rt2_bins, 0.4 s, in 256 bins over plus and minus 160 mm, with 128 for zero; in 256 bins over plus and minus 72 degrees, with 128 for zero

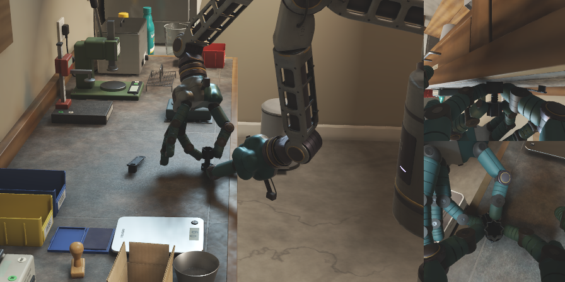R 721 -116 61, -21 65 -73, 94 35 4, 31, tips 0 -32 232, 37 124 233, 0 28 234, -37 124 233. L 681 -73 21, 62 -60 -51, 70 71 2, 19, tips 0 25 231, 37 -125 232, 0 -22 234, -37 -124 232. Camera 656 1803 910, 2 -92 -39, -100 -3 2

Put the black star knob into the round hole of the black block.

0 128 128 128 128 128 128 207 128 120 130 128 129 128 128 140 131 128 128 128 128 128 128 128 128 128 250 128 128 128 128 128 128 128 128 128 128 128 128
